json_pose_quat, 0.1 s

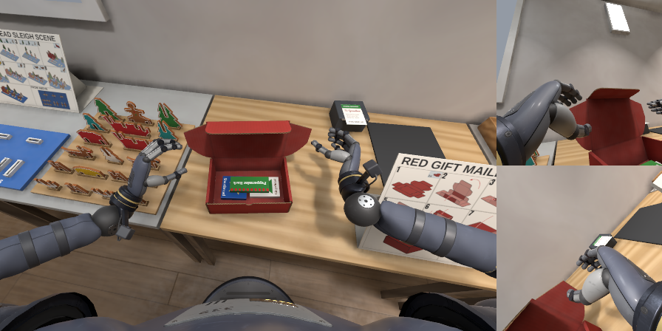R 523 -216 1001, 79 59 -14, 60 -80 0, 55, tips 15 12 124, 21 82 125, 4 82 126, -13 82 122, -27 85 109. L 450 181 1000, 56 -80 -24, -48 -7 -88, 55, tips 15 -12 124, 21 -82 125, 4 -82 126, -12 -82 121, -28 -84 109. Base. Head 0 56. Camera 122 0 1449, 57 0 -82, 0 -100 0
{"right": {"position": [0.523, -0.216, 1.001], "rotation": [0.206, -0.717, -0.239, -0.622], "gripper": 0.055, "thumb": [0.015, 0.012, 0.124], "index": [0.021, 0.082, 0.125], "middle": [0.004, 0.082, 0.126], "ring": [-0.013, 0.082, 0.122], "little": [-0.027, 0.085, 0.109]}, "left": {"position": [0.450, 0.181, 1.000], "rotation": [0.051, -0.396, 0.681, -0.614], "gripper": 0.055, "thumb": [0.015, -0.012, 0.124], "index": [0.021, -0.082, 0.125], "middle": [0.004, -0.082, 0.126], "ring": [-0.012, -0.082, 0.121], "little": [-0.028, -0.084, 0.109]}, "base": [0.000, 0.000, 0.000], "head": [0.000, 0.969]}

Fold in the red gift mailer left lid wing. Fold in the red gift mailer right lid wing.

{"right": {"thumb": [0.015, 0.011, 0.124], "index": [0.021, 0.082, 0.126], "ring": [-0.013, 0.083, 0.122], "little": [-0.028, 0.084, 0.110]}, "left": {"position": [0.461, 0.188, 1.000], "rotation": [0.008, -0.453, 0.634, -0.626], "thumb": [0.015, -0.011, 0.124]}}
